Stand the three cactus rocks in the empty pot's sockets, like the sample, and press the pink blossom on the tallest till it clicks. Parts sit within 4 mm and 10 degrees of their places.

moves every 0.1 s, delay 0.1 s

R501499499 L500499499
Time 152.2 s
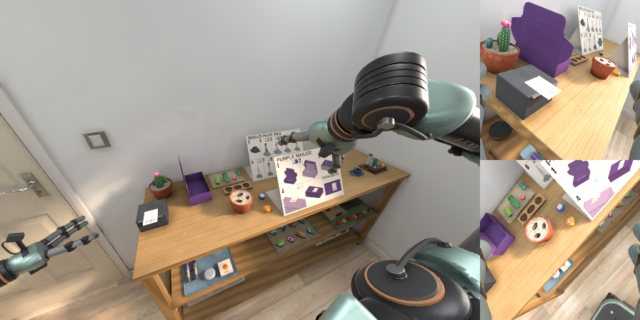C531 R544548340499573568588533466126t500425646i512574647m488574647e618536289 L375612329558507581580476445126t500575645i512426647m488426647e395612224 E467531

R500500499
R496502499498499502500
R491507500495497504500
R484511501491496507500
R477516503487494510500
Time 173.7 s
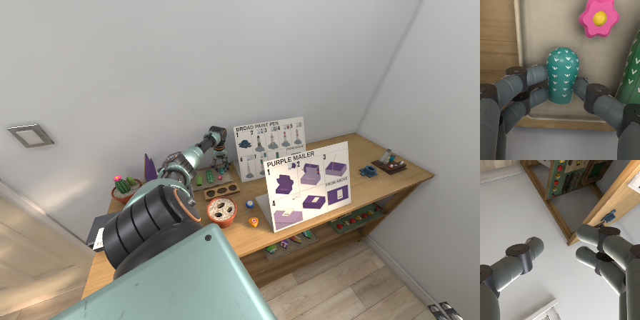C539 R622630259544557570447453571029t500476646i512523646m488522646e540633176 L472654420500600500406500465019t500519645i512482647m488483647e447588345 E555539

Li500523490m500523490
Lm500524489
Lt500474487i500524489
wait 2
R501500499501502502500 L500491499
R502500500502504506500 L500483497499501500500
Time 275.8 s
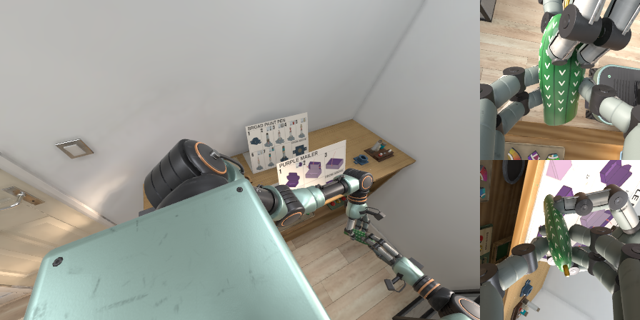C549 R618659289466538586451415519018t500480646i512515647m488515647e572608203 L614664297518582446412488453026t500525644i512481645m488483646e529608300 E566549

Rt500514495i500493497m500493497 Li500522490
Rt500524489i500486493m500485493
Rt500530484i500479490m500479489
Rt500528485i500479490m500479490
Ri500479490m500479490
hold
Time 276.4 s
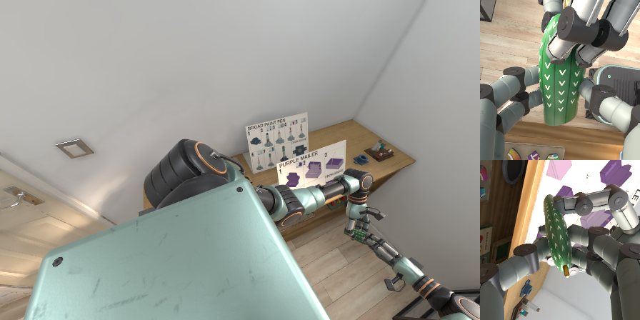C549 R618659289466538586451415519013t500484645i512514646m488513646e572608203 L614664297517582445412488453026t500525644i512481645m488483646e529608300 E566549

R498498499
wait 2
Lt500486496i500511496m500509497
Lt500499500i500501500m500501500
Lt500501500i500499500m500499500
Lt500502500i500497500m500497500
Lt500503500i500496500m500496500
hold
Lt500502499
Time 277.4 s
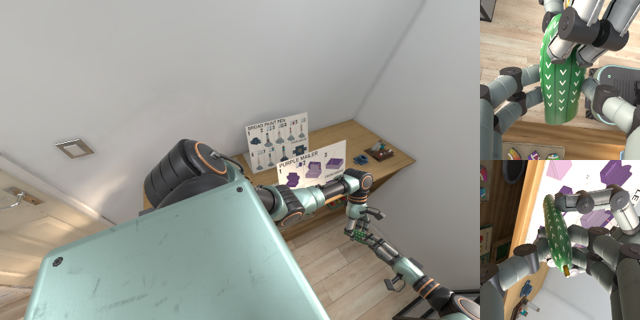C549 R618659289466538586451415519013t500484645i512514646m488513646e572608203 L614664297518582446412488453035t500530645i512477646m488478646e529608300 E566549

Lt500501500i500497500m500495500
Lt500499500i500496500m500494500
Lt500499501i500496501
R499497498 L498495501
R501495496 L496489505m500498501
R503493493 L494479514m500500501
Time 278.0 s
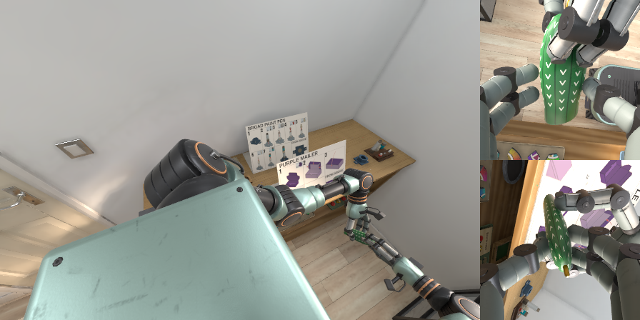C549 R618659288466538586451415519013t500484645i512514646m488513646e572608202 L614663297518582446412488453040t500529645i512472646m488473646e529608300 E566549

R505491491499501500500 L492470523501500500500t500493498i500506499m500506499
R506491491497503500500 L491465532502498499500t500497500i500503500m500504500
R508492492496504500500 L491466540504496498500t500493498i500505499m500506498
R510492493495506500500 L490467545506495498500t500486496i500511497m500511497
R511492493494507500500 L490469547507495498500t500501501i500500501m500499501
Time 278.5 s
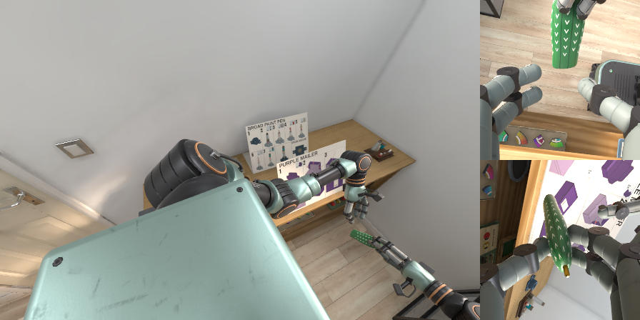C549 R623655285469542585452416525013t500484645i512514646m488513646e571611200 L611648313521584450414492450030t500523644i512476646m488477646e526607309 E566549

R511493492493508500500 L488470548507494497500m500496501
R511492491493508500500 L487472547507493497500m500494502
R511492491493509500500 L484472548508492497500
R510491490494509499500 L483472547508492497500i500499500
R510491490494509499500 L480473547508492498500
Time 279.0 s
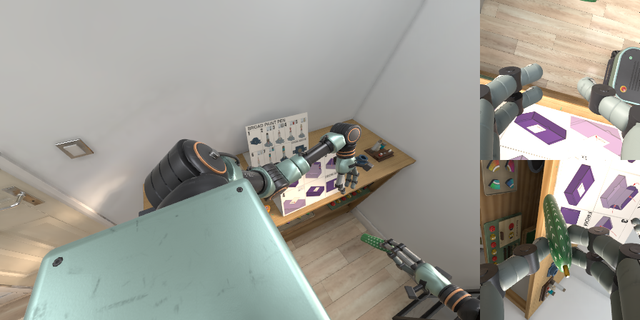C549 R629653281482553583457420542013t500484645i512514646m488513646e567614197 L605634338531588464421503439032t500525646i512476647m488476647e519605323 E566549

R510491490494508500500 L479475546508492498500
R510490490494508500500 L477477545508492498500
R510491489493508500500 L473478545508492499500
R509491489494509499500 L469480544508491499500
R509491489494509499500 L466483543508491500500
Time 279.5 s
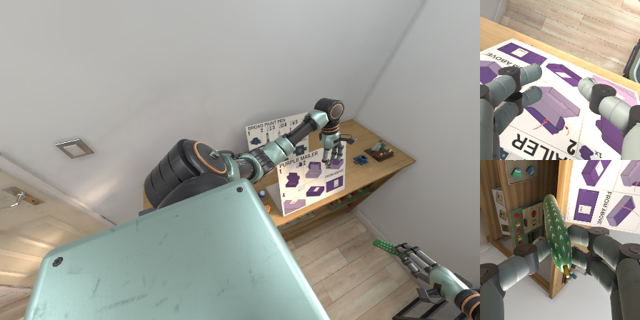C549 R635649275494562578464426556013t500484645i512514646m488513646e566615195 L594622362537591482430514430033t500526646i512476647m488476647e507600336 E566549

R509491489494509500500 L462488540507491501500
R509490489494508500500 L459493537507491502500
R510491489494508500500 L456500533506490504500
R509491488494509500500 L454508529504491505500
R509491488494509500500 L453515523502492506500
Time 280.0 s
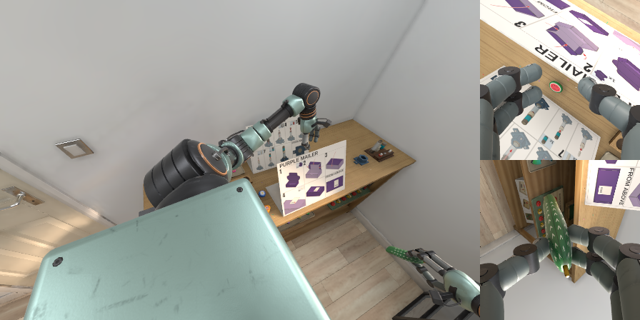C549 R641645270506570571474433569013t500484645i512514646m488513646e566616195 L574619383535594499442521421033t500526646i512476647m488476647e488596347 E566549

R509492488494509500500 L452521518500492507500
R509492489495509500500 L453526512499492508500
R509492488494509500500 L453531508498492509500
R509492488494509500500 L454532503497493508500
R509492489494509500500 L454532500496493508500
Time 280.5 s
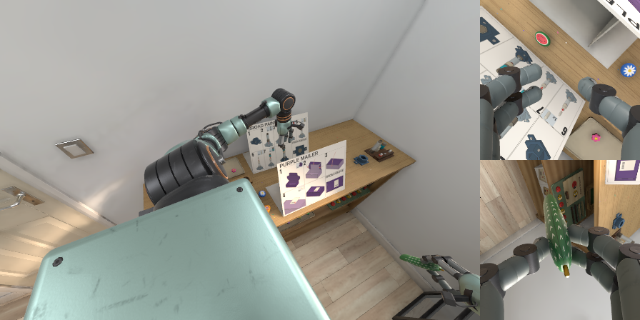C549 R646642264516577561486441579013t500484645i512514646m488513646e566615196 L550632391523597502452513414033t500526646i512476647m488476647e467590351 E566549

R508493489495509500500 L453533498495492508500
R508492489495509501500 L454534497495492509500
R508493488494509501500 L454533496495492508500
R509492489494509501500 L453533495495491508500
R508493489495509500500 L453531496496490507500
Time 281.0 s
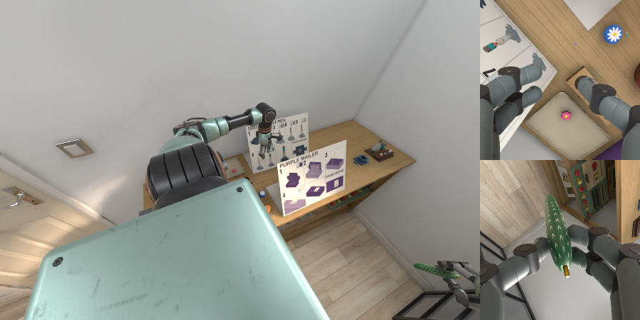C549 R651639259524583550500449586013t500484645i512514646m488513646e568613198 L526650391508600496463499407033t500526646i512476647m488476647e453582351 E566549

R507492489495509500500 L452531497497490507500
R507492489495509500500 L451531501498489506500
R507491490495509501500 L453529506499488505500
R507492490495509501500 L456529513501488503500
R506493490495509500500 L459530520504488502500
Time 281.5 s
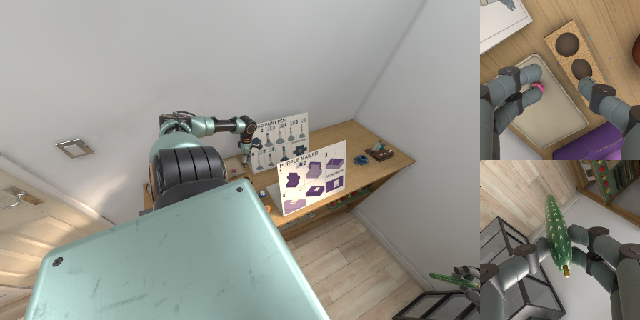C549 R655635254530588538514457589013t500484645i512514646m488513646e570611200 L503667392499600492483492402033t500526646i512476647m488476647e445577351 E566549

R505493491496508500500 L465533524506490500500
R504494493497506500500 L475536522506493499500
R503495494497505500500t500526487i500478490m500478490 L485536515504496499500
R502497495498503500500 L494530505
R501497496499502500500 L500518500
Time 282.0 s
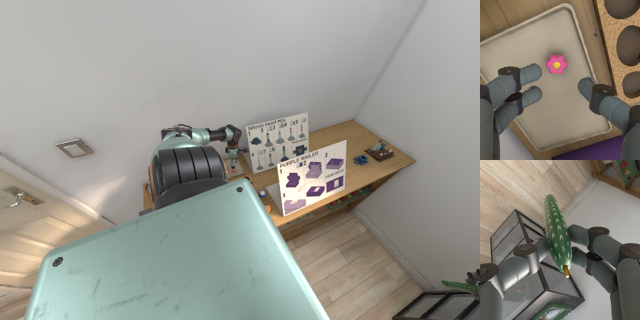C549 R658633251534590528525463589013t500484645i512514646m488513646e571609202 L489685403500600499496499400033t500526646i512476647m488476647e449591344 E566549

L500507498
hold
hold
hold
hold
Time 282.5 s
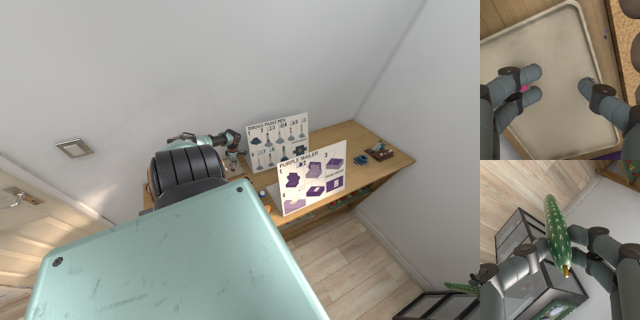C549 R658633250534590527526463589013t500483645i512514646m488513646e571609202 L489688403500600499496499400033t500526646i512476647m488476647e450593344 E566549

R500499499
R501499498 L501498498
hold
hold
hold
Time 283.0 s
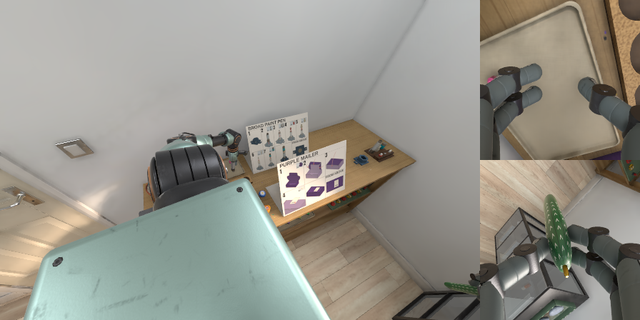C549 R658633250534590527526463589013t500483645i512514646m488513646e571609202 L489688403500600499496499400033t500526646i512476647m488476647e450593344 E566549

L498498499501503500500
L498497500502507501500
L497496501503512501500
L497495502504515501500
L496494503504517501500
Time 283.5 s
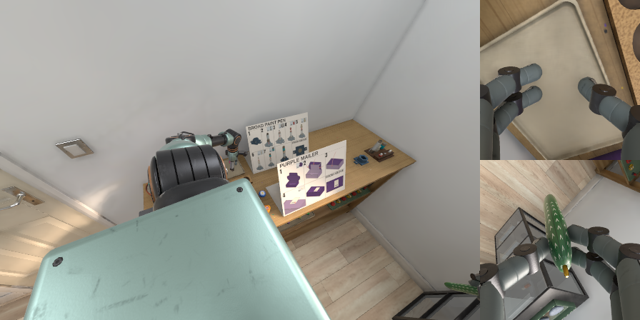C549 R658633250534590527526463589013t500483645i512514646m488513646e571609202 L489688404499600503481503402033t500526646i512476647m488476647e448592344 E566549

L496494503504518501500
L497494504504519501500
L496495504504519501500
L496495505504519501500
L496494506505519502500
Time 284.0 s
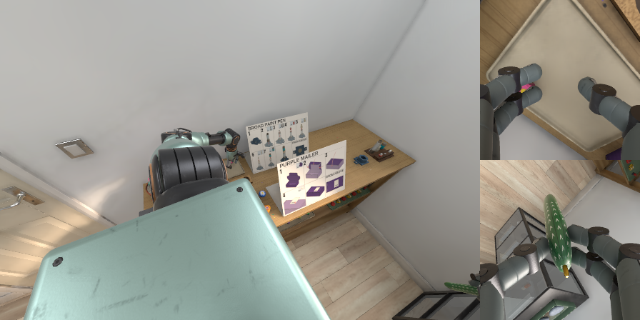C549 R658633250534590527526463589013t500483645i512514646m488513646e572609202 L487686407499599510450509414033t500526646i512476647m488476647e445588345 E566549

L496493509505519502500
L495494511504518502500
L495494512503518502500
L495494513503519503500
L495495513502519503500
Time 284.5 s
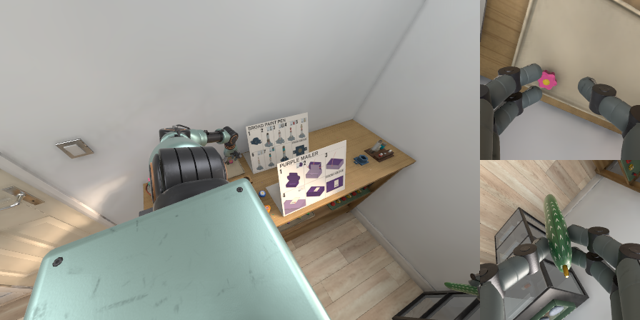C549 R659633250534590527526463589013t500483645i512514646m488513646e572609202 L485683413500599517424511436033t500526646i512476647m488476647e445586346 E566549

L496496511501519503500
L497496508501519503500
L497496506501519504500
L498496506501519504500
L498497505500519504500
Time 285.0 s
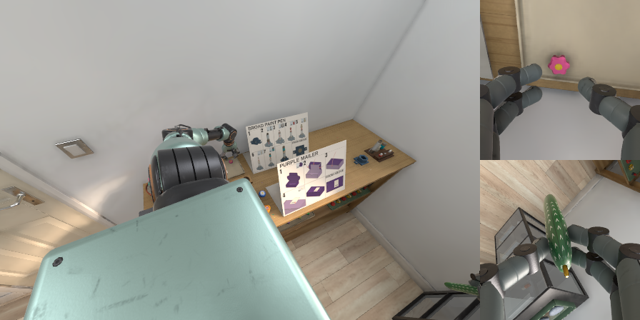C549 R659633250534590527526463589013t500483645i512514646m488513646e572609202 L484682418500598519407507465033t500526646i512476647m488476647e448587346 E566549

L499498504499519503500
L499499504499518503500
L499503503500517503500
L499508502500514503500
L499513501500509502500
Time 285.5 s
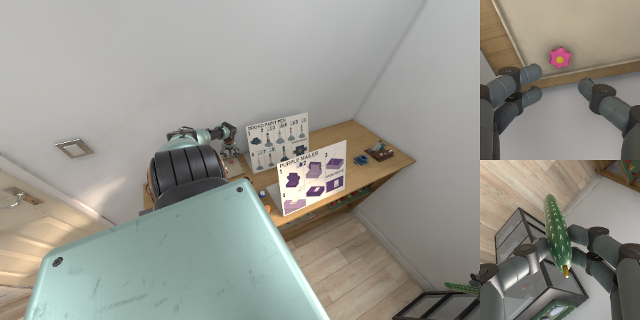C549 R659633250534590527526463589013t500483645i512514646m488513646e572609202 L484684421500598517400501495033t500526646i512476647m488476647e452591346 E566549

L499515499
L500510498
hold
hold
hold
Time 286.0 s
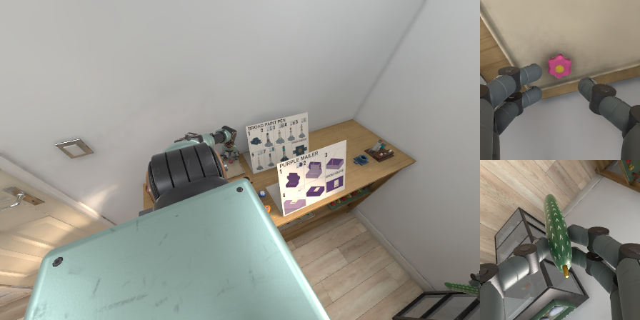C549 R658633250534590527526463589013t500483645i512514646m488513646e571609202 L484688421500599517400500498033t500526646i512476647m488476647e456594345 E566549

hold
L499503500
L499508501
L499513500
L500515498
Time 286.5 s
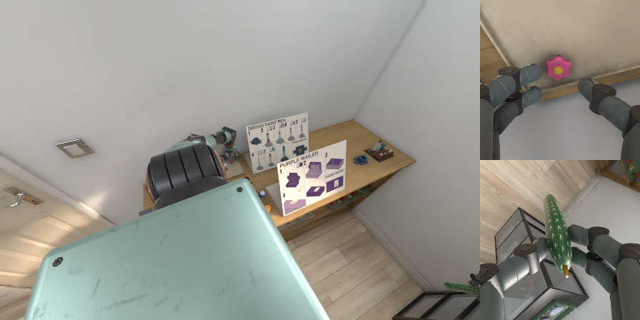C549 R659633250534590527526463589013t500483645i512514646m488513646e572609202 L484692422500599517400500498033t500526646i512476647m488476647e461597345 E566549

L499513498
L499509498
L499504499
L500500498
R499499499
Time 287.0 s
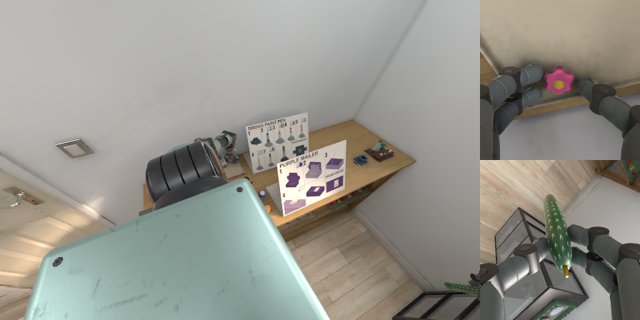C549 R658633250534590527526463589013t500483645i512514646m488513646e571609202 L484696422500598517400500498032t500526646i512477646m488476647e466599345 E566549

Lt500495500i500504500m500505500
hold
Lt500495500i500504500m500505500
Lt500495500i500505500m500505500
Lt500495500m500505500
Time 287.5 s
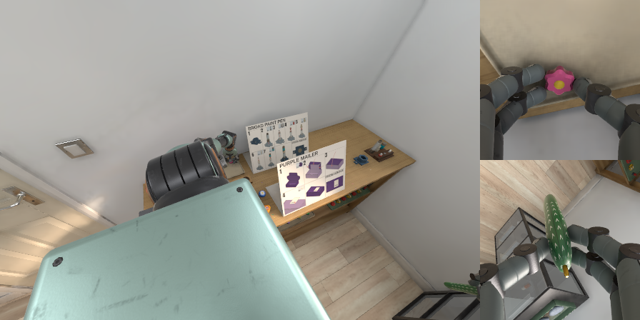C549 R658633250534590527526463589013t500483645i512514646m488513646e571609202 L484696422500598517400501498023t500520646i512478647m488481647e466599345 E566549

Lt500495500i500505500m500505500
Lt500499500i500505500m500506500
Li500506500m500501500
Lt500493497i500505498m500505498
Lt500481492i500514495m500513494
Lt500472485i500521491m500521490
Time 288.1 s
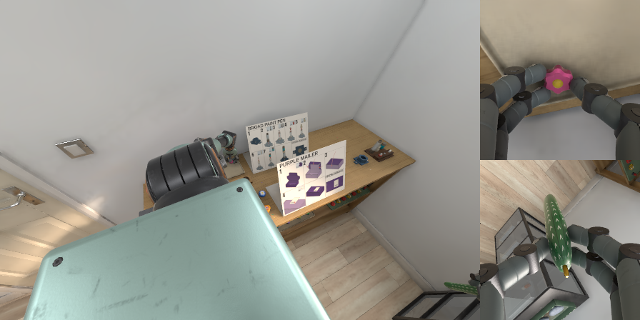C549 R658633250534590527526463589013t500483645i512514646m488513646e571609202 L484696422500598517400501498018t500517646i512480647m488485647e466599345 E566549

Lt500471484i500523490m500522489
Lt500473485i500524490m500521490
Lt500474486
hold
hold
Ri500478489m500478489 L498496498
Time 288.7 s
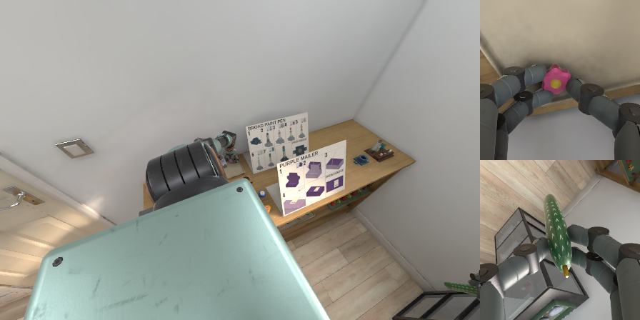C549 R658633250534590527526463589013t500483645i512514646m488513646e571609202 L484696422500598517400501498014t500514644i512480646m488486646e466599345 E566549

L498493498
L498487499
L499484499
L500485498
L500489497
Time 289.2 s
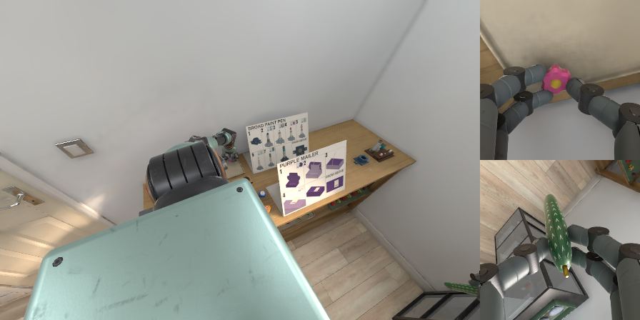C549 R658633250534590527526463589013t500483645i512514646m488513646e572609202 L484691422500598517400500498014t500514644i512480646m488486646e460596345 E566549

L500493498
hold
hold
hold
L499490498
L501480495500501501500
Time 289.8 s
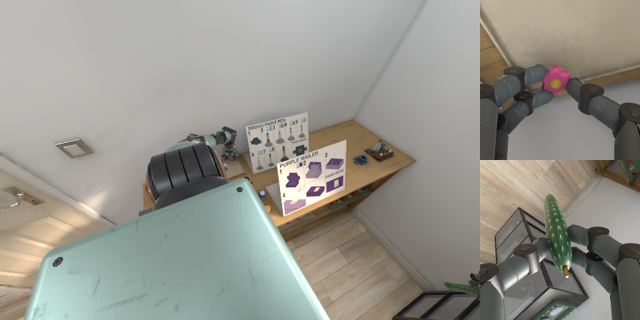C549 R658633250534590527526464589013t500483645i512514646m488513646e571609202 L484690422500599517400500498014t500514644i512480646m488486646e457595345 E566549

L505469487497505503500
L510464476494509505500
L516464470491512507500
L520468469491515508500
L526468472492517507500
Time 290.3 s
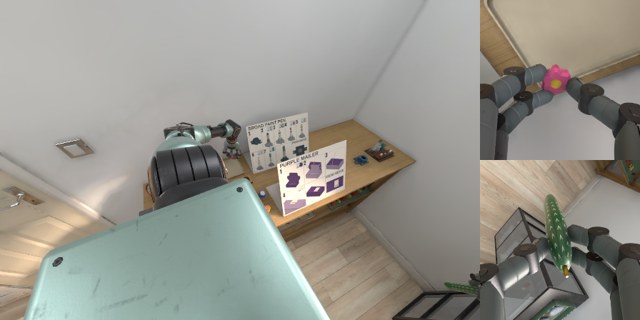C549 R659633250534590527526463589013t500483645i512514646m488513646e572609202 L489675412493599509401492512014t500514644i512480646m488486646e449584349 E566549

L530467476493518506500
L536466480494519503500
L540465483496519501500
L542464486498519498500
L545464487500518496500
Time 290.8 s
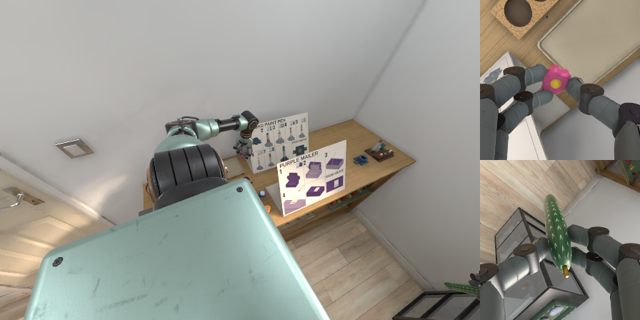C549 R658633250534590527526463589013t500483645i512514646m488513646e571609202 L506658402488599503411488544014t500514644i512480646m488486646e453584351 E566549

L546465489501518495500i500525489m500520491
L547465489502517494500
L547466489503516493500
L546466489504516492500
L546467488505516491500
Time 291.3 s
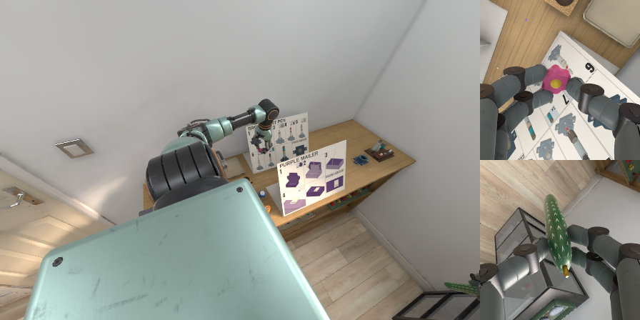C549 R658633250534590527526464589013t500483645i512514646m488513646e571609202 L531641397500600508428494569013t500514644i512480646m488486646e463589351 E566549

L545467487505516491500
L546468486505517491500
L547469485506517491500
L547472483507517491500
L546475481507517492500
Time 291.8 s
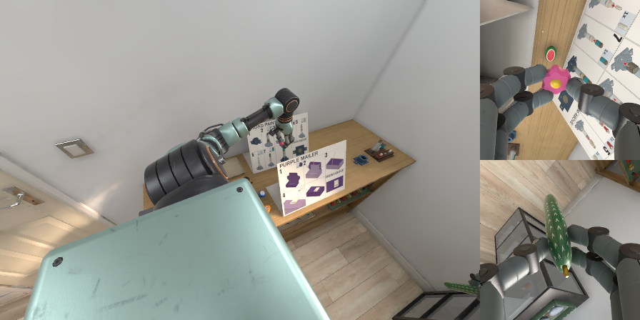C549 R658633250534590527526464589013t500483645i512514646m488513646e571609202 L556625390519597515451496587013t500514644i512480646m488486646e479595348 E566549

L544479479507518493500
L544482477507518494500
L543489474507518496500
L543494471507519497500
L540501468506519499500
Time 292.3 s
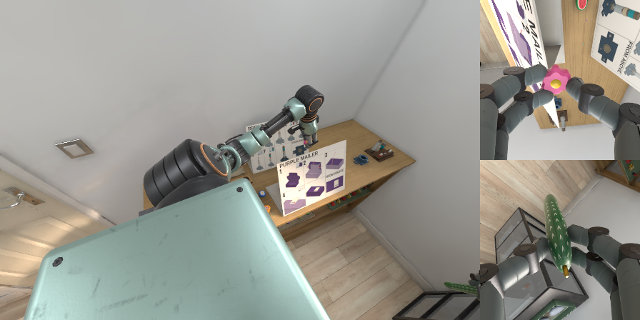C549 R658633250534590527526463589013t500483645i512514646m488513646e571609202 L579617379534592517480489597013t500514644i512480646m488486646e498603339 E566549

L538506466506518500500
L535511463506519502500
L532514462505519504500
L528515461505518505500
L525514462504517504500t500475487m500519492
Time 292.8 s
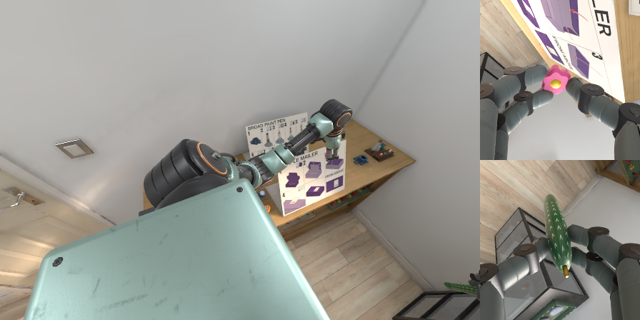C549 R658633250534590527526463589013t500483645i512514646m488513646e571609202 L598622362536592514514480597013t500514644i512480646m488486646e516608321 E566549

L517511470503513503500
L511507479502509503500
L504503489
hold
hold
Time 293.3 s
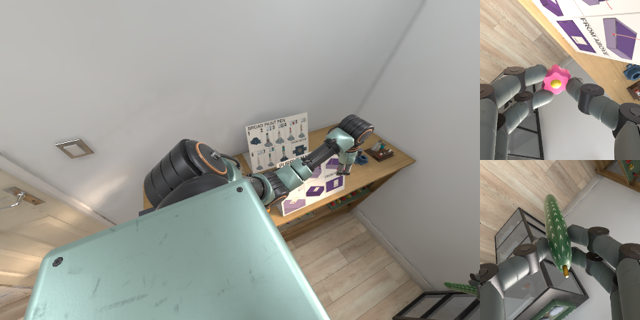C549 R658633250534590527526463589013t500483645i512514646m488513646e571609203 L605626350534593512531477592014t500514644i512481646m488486646e521609313 E566549

hold
hold
L499499499500501500500
L498499500
L498499500
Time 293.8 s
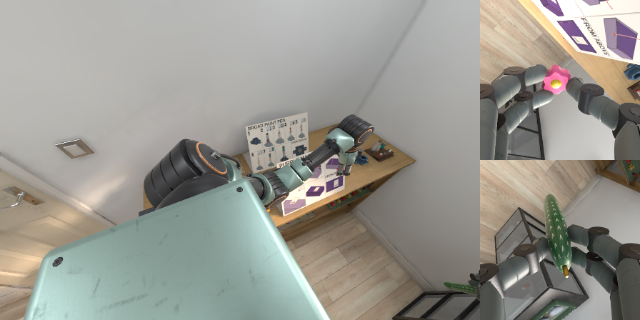C549 R658633250534590527526463589013t500483645i512514646m488513646e571609202 L605627351534593512532477592014t500514644i512481646m488486646e521609314 E566549

hold
hold
Rt500525488i500477489
B498498503
Li500526488 B493493513
B484485527
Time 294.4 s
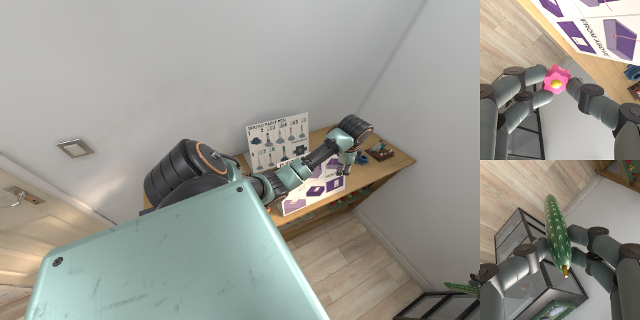C549 R658633250534590527526464589013t500483645i512513646m488513646e570609202 L605627350534594511532477592014t500514644i512481646m488486646e520609313 E566549

B476477542
Lt500477489i500523490m500517493 B468469555
Lt500483493i500519492m500513496 B463463565
B459459572
Lt500482492 B458456577
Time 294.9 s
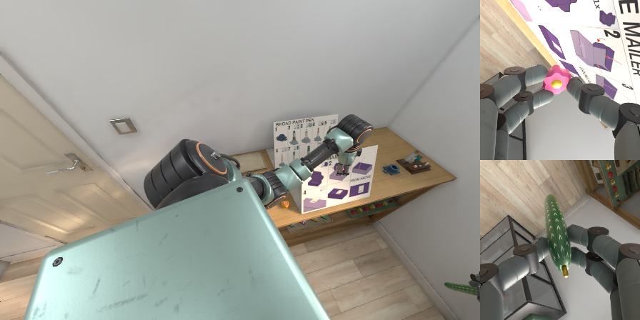C549 R658633250534590527526463589013t500483645i512513646m488513646e571610202 L605626350534593511532477592014t500515645i512481646m488487646e521609313 E566549

Lt500481491i500518493m500512495 B458456578
B459457576
B461460571
B465464564
B472471552
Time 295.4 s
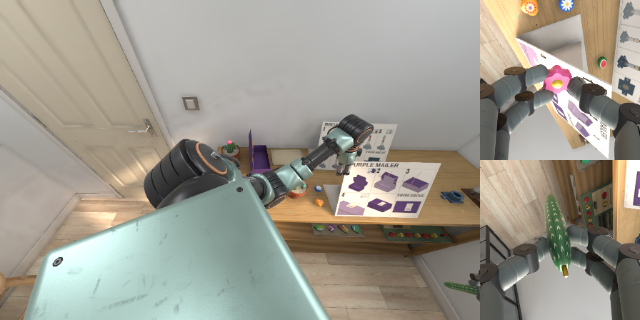C549 R658633250534590527526463589013t500483645i512513646m488513646e572609203 L605626351534593512532477592014t500516645i512481646m488487646e522609314 E566549

B478478540
B487487524
B494495512
B501502508
B504506517
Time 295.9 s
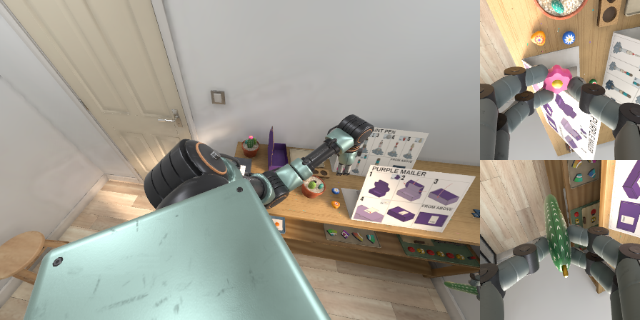C549 R659633251534590527526463589013t500483645i512513646m488513646e571609204 L605627351534593512532477592014t500516645i512481646m488487646e522609315 E566549

B505509531
R496497501500500500500 B506512544
B507514553
B509517564
B510519570
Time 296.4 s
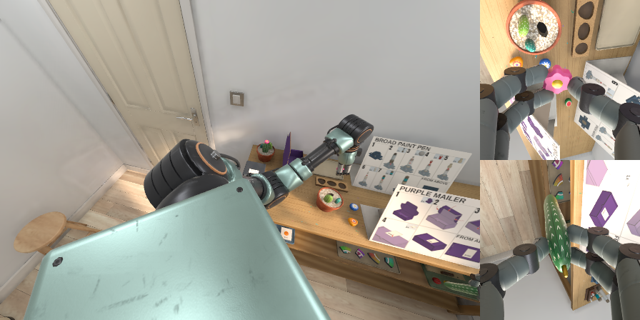C549 R658633250534590527526463589013t500483645i512513646m488513646e571609203 L605626351534593512532477592014t500516645i512481646m488487646e521609314 E566549

B511521577
B511522580
B511522581
B511522582
B510520577
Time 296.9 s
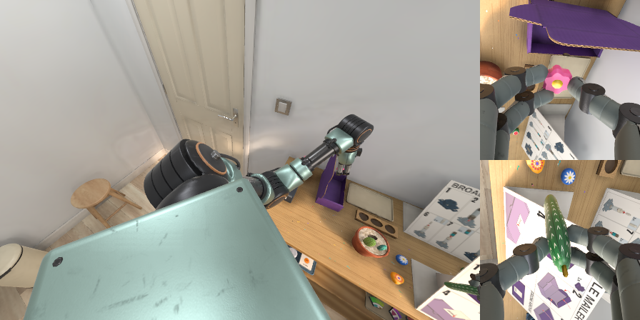C549 R658633250534590527526464589013t500483645i512513646m488513646e570609202 L604627350534593511532477592014t500516645i512481646m488487646e520609313 E566549

B510520575
B510518568
B509516559
B507513549
B505510538
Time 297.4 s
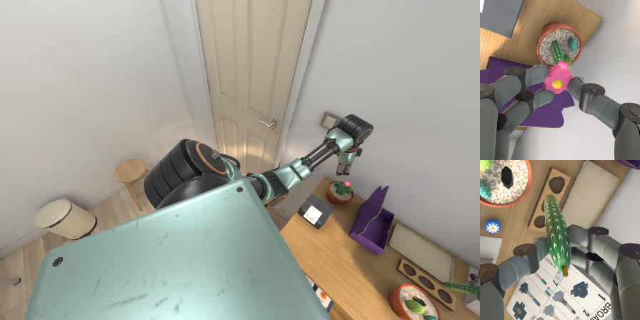C549 R658633250534590527526464589013t500483645i512513646m488513646e571609202 L605627350534593511532477592014t500516645i512481646m488487646e521609313 E566549

B504506525
B502503511
hold
hold
hold
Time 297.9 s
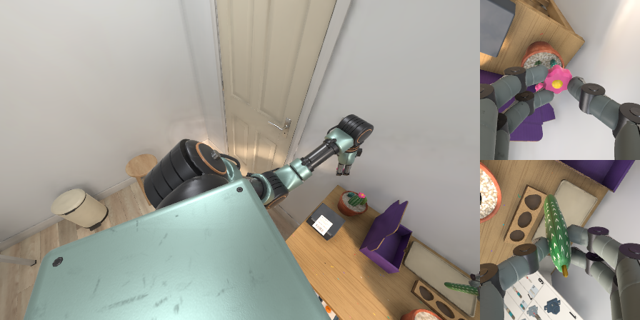C549 R658633250534590527526464589013t500483645i512513646m488513646e571609202 L605627350534593512532477592014t500516645i512481646m488487646e521609314 E566549

hold
hold
hold
hold
hold
